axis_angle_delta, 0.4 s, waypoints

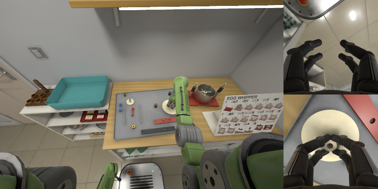R 535 -278 906, 0 0 -100, -74 67 0, 0, tips 19 -7 144, 18 7 144, -18 10 145, -18 -11 145. L 130 255 509, -10 24 -97, -83 51 21, 40, tips 18 28 147, 18 -28 147, -18 -28 147, -18 28 147. Base. Camera 109 -6 1583, 64 -4 -77, -7 -100 0

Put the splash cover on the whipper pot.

right position: 0.0 0.0 3.8; rotation: -0.17 -0.98 -0.07 0.3; thumb: -0.1 0.7 -0.4; index: 0.0 -1.4 -0.7; middle: 0.0 -1.5 -0.7; ring: 0.0 1.6 -0.7
left position: 0.0 0.0 0.0; gripper: 4.0; index: 0.0 0.0 0.0; middle: 0.0 0.0 0.0; ring: 0.0 0.1 0.0
base: 0.0 0.0 0.0
